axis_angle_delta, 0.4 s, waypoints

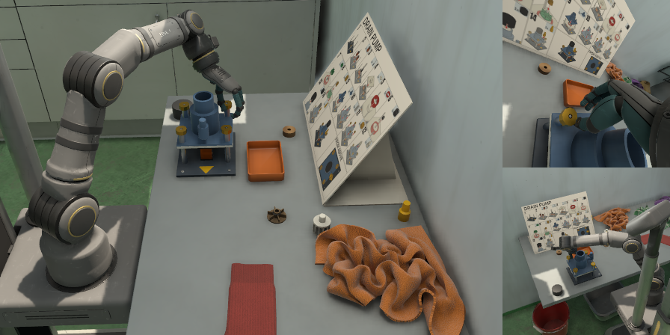R 379 327 105, 0 0 -100, 77 -64 0, 24, tips 12 22 104, 18 58 105, 4 59 105. Base. Camera 410 -754 809, 1 77 -63, 100 -3 -1

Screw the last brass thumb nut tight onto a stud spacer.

position: -0.6 2.5 -0.1; rotation: -0.07 0.97 0.22 0.1; gripper: 2.7; thumb: 0.2 -0.4 0.0; index: 0.0 -0.1 0.0; middle: 0.0 0.0 0.0
base: 0.0 0.0 0.0
